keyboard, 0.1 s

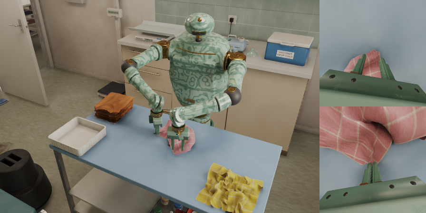R -31 987 1320, 1 100 2, 13 2 -99, 2. L 80 965 1149, 0 100 0, -99 0 16, 39. Base. Camera 1001, -1 52 85, 100 2 0

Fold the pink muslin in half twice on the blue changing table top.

R> x1 L> a1 r1 s1 q4 x3
